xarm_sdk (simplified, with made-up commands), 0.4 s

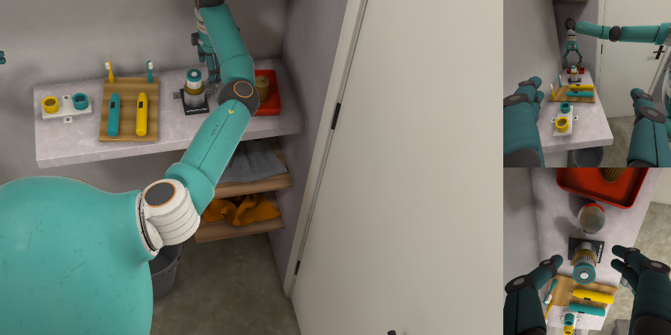R 632 -304 125, 0 1 -100, -93 -38 0, 72, tips 0 -45 146, 12 44 147, -12 44 147. L 481 208 215, 10 -99 -7, -99 -9 -6, 126, tips 0 75 145, 12 -74 147, -12 -74 147. Base. Camera -618 -320 1357, 60 -6 -80, -2 -100 6
right.set_servo_cartesian([632.1, -304.1, 125.0, -179.9, 0.3, -67.9])
right.set_gripper_position(488)
right.move_thumb(0.0, -45.3, 145.6)
right.move_index(11.5, 44.1, 146.9)
right.move_middle(-11.5, 44.1, 146.7)
left.set_servo_cartesian([480.6, 207.6, 214.6, -140.9, -84.8, -123.7])
left.set_gripper_position(850)
left.move_thumb(0.0, 75.1, 145.4)
left.move_index(11.5, -74.1, 146.5)
left.move_middle(-11.5, -74.1, 146.5)
base.move(0.0, 0.0, 0.0)

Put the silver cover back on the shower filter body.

right.set_servo_cartesian([638.3, -350.6, 108.4, -179.9, 0.5, -84.4])
right.set_gripper_position(494)
right.move_thumb(0.0, -45.9, 145.6)
right.move_index(11.5, 44.8, 146.8)
right.move_middle(-11.5, 44.8, 146.7)
left.set_servo_cartesian([480.7, 208.0, 214.6, -140.8, -84.8, -123.8])
